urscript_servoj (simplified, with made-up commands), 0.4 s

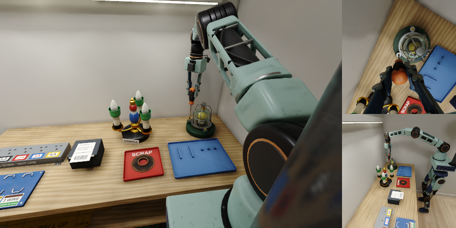R joints -3 63 -21 43 19 76 35, 709 -54 234, 0 0 -100, -72 -69 -1, 31. Torso joints 454. Base. Camera -87 187 580, 85 -13 -51, -14 -99 2
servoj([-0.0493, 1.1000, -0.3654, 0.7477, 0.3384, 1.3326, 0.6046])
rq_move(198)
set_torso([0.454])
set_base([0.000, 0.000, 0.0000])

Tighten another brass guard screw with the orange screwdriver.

servoj([-0.1026, 1.1185, -0.5053, 0.7647, 0.4644, 1.3374, 1.5303])
rq_move(254)
set_base([0.000, 0.000, 0.0002])
